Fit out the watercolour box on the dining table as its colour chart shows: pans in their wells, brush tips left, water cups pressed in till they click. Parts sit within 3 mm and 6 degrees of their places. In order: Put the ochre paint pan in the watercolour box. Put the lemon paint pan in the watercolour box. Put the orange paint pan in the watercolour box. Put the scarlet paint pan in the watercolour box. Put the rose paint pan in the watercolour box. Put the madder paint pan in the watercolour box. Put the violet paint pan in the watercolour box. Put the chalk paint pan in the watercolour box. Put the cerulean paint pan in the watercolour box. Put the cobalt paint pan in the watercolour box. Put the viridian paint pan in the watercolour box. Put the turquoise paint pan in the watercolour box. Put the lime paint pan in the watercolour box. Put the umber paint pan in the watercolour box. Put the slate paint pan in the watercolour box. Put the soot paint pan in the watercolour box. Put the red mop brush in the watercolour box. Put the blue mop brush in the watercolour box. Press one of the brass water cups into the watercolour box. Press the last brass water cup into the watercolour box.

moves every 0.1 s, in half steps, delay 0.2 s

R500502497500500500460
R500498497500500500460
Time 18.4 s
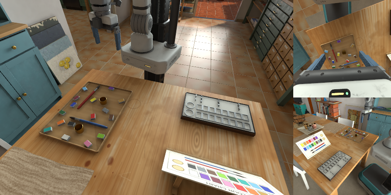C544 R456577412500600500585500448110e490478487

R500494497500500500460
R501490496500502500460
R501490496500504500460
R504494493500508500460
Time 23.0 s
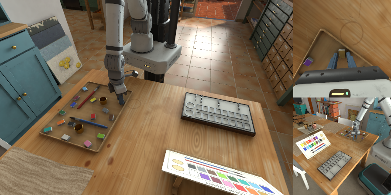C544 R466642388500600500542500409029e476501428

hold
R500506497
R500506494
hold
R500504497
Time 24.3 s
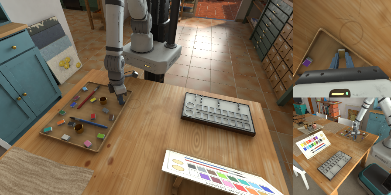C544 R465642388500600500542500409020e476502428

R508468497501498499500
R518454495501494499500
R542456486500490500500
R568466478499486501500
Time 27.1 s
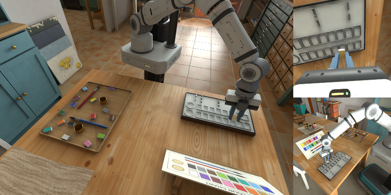C544 R599630349507599489592489463020e545529421

R519520490500492497500
R507516495499496499500
hold
hold
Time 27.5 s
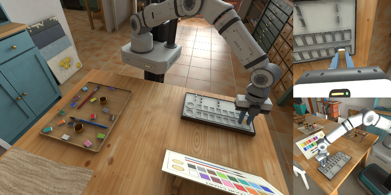C544 R604634348509599489595488470020e548535420

hold
R496514496
R493522496
R494522498503500500500
R497514500
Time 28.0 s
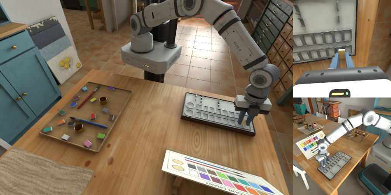C544 R604635347509599488595488470020e548536419

R497508503
R496506504503500503500
R499506501509500508500
R499510499515500513500
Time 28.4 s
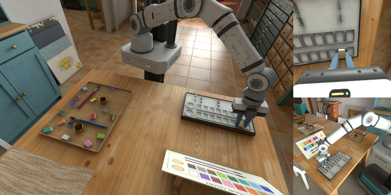C544 R603637348509599490595488470020e548536419

R500512497516500512500
R500510497512500508500
hold
R500506497501500501500
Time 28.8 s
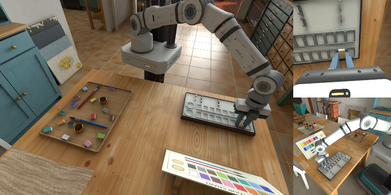C544 R603638348501600499595499469020e550545416

hold
hold
R500506497500500500519
hold
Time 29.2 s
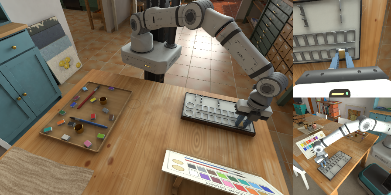C544 R603638348500600501595500469020e550546416

hold
hold
hold
hold
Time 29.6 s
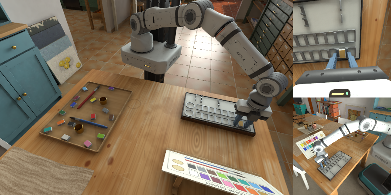C544 R603638348500600501595500469039e550546416

R501504499
R501496499
R499486499
R492472501500496500500
R478468504500492500500
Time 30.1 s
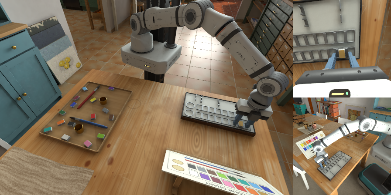C544 R603637348500600501595500469039e550545416

R452478508500486500500
R426492514500484500500
R408500520500482500500
R398502524500482500500
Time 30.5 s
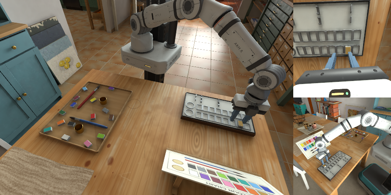C544 R593632350500600500598500478039e544534418

R395504525500482500500
R394502523501482501500
R394502523501482501500
R394504523501482501500
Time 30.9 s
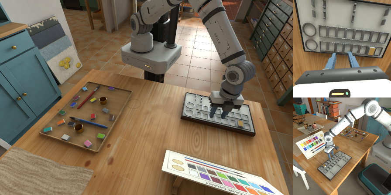C544 R571631356500600500600500492039e533519421

R394504523500482500500
R395504525500482500500
R395504525501482501500
R394504523500482503500
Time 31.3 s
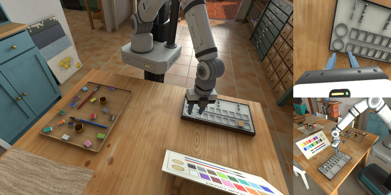C544 R548631361501600500600499506039e521510423

R394504523500482503500
R394502523500482500500
R394502523500482500500
R394504523501482501500
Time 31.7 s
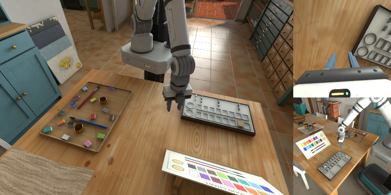C544 R525631367500600500598500519039e509504426

R395504525501482501500
R395504525501482501500
R394502523499482501500
R394502523499482501500
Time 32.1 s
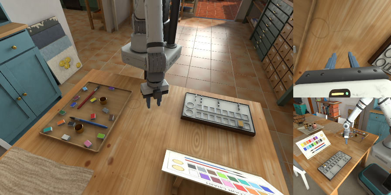C544 R502631372500600500595499533039e497500428

R394504523501482501500
R394504523501482501500
R394504523500482503500
R395502525500482503500
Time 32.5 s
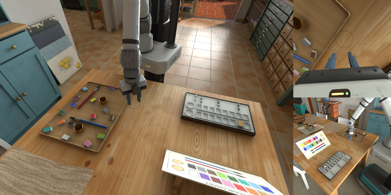C544 R479631378501600500589499545039e485498431

R395504525500482500500
R394504523500482500500
R392504522501482501500
R394502523501482501500
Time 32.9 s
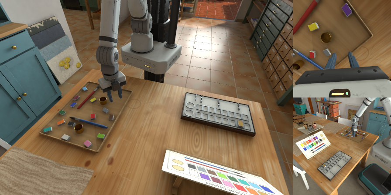C544 R456631383501600500582500557039e473498434

R402506523500482503500
R413508519500482503500
R437516514501484501500
R462524506500486500500
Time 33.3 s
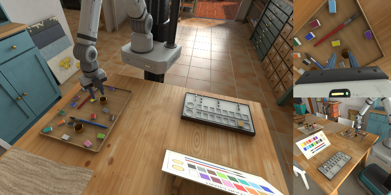C544 R435632389500600500574500568039e462499436

R483524501
R496516499501496501500
hold
R503506497500500500500
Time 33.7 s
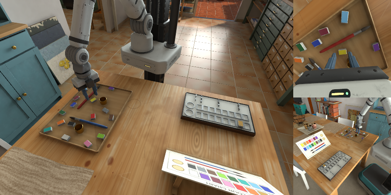C544 R429636390500600500569500573039e458502435

hold
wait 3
R500502500
hold
hold
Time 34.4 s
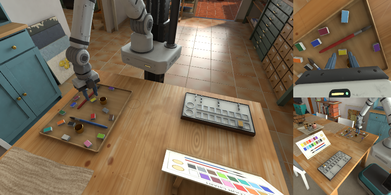C544 R430636390500600500569500573039e458502435

hold
R503510497
R503518497
R503524497500498500500
R500526497
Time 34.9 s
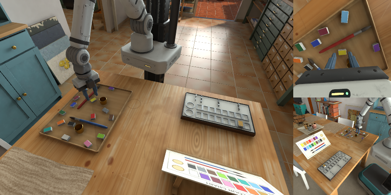C544 R430637390500600500569500573039e457503434

R499524499
R499518499
R501512499
R501508499
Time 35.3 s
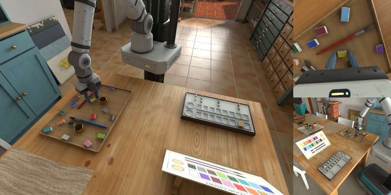C544 R430641390500600500568500573039e456505432

hold
hold
hold
R500504497500500500489
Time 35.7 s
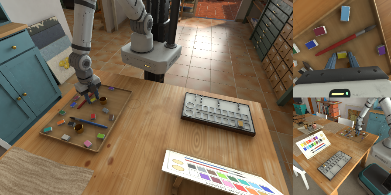C544 R430642390500600500568500573039e456506431

hold
hold
hold
R501498499
R501488499
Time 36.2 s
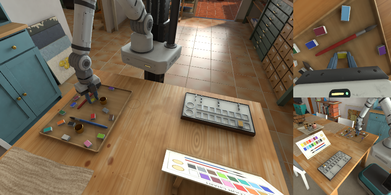C544 R430642390500600500568500573030e456506431

R501472499
R501456499
R515454495500498500500
R536462489500496500500
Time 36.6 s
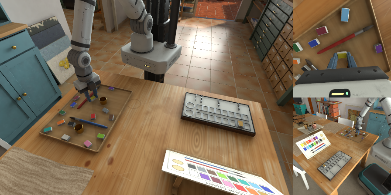C544 R430636390500600500568500573030e458502435

R561476482500494500500
R584492478500494500500
R600500474500494500500
R606504471499494499500
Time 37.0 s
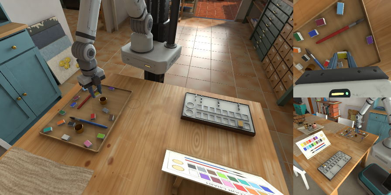C544 R442630387500600499565501576030e466497437

R606504471499492499500
R607504472499492499500
R607502472499494499500
R607502472497494497500
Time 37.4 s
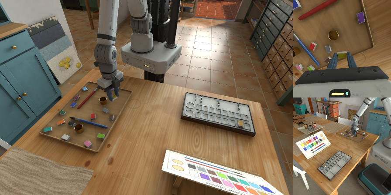C544 R465630381500600499561501579030e478496434

R606504471497492497500
R606504471497492497500
R606504471497494497500
R607502472497494497500
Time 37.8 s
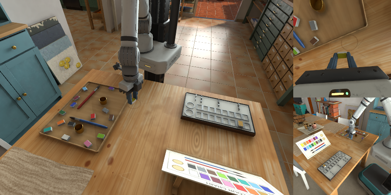C544 R489630376501600497557502582030e490497432

R607502472497492497500
R607504472497492497500
R606504471497494497500
R606504471497494497500
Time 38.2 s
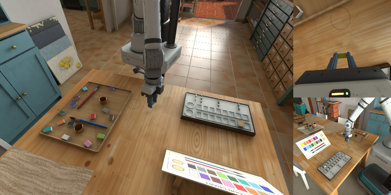C544 R512630370502600494552504585030e502499430

R607504472497492497500
R607502472497492497500
R607502472497492497500
R606504471497494497500
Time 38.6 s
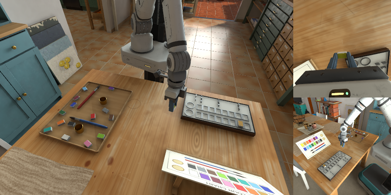C544 R535630365503600492548505588030e513503428

R606504471497494497500
R607502472497492497500
R606502474499492499500
R606504474499494499500
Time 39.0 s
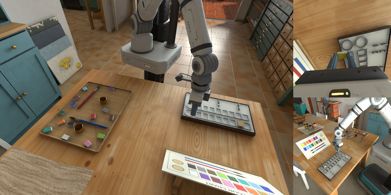C544 R558630359505599490543507590030e525509425

R606504471498494496500
R607504472498492496500
R607504472497492497500
R607504472499494499500
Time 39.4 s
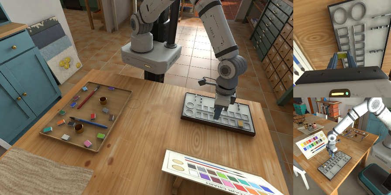C544 R581630353507599490539507592030e536519423

R602504473499494499500
R595506475499492499500
R577510480499492499500
R550520486499494499500
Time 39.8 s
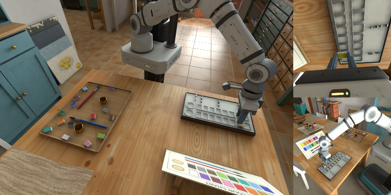C544 R604630348508599489534508594030e547533420

R526522491500496497500
R510518495
R500512497
hold
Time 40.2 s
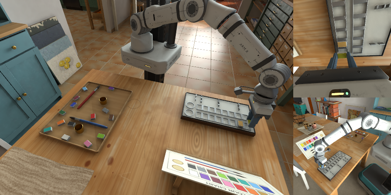C544 R611633346509599489531508595030e551541419

hold
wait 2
R501512499
R501520499
R500520497
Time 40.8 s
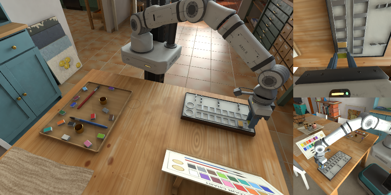C544 R611634346509599489531508595030e551541419

R499514499
R497508503
R498508506501500501500
R499506501510500506500
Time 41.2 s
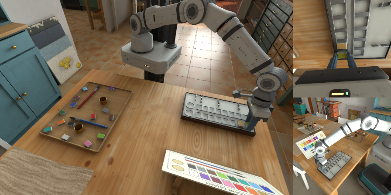C544 R611637347509599489531508595030e552542419

R499508499516500512500
R500510497515500513500
R500510497510500509500
R500508497506500505500
